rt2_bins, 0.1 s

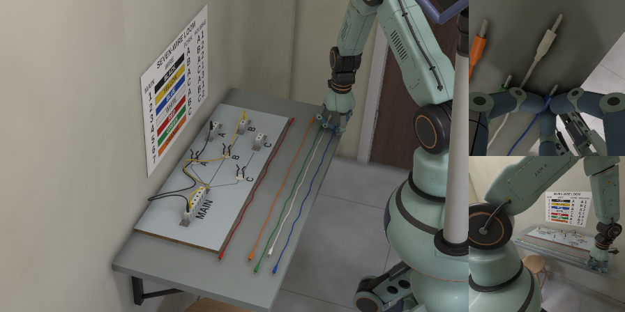R 284 -332 0, 0 1 -100, -100 -1 0, 7, tips 0 -12 133, 10 6 132, -8 6 133. Base. Camera -9 1444 1254, 26 -75 -61, -94 -34 2

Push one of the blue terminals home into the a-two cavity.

0 128 128 127 128 128 128 255 128 128 128 128 128 128 128 128 128 128 128 128
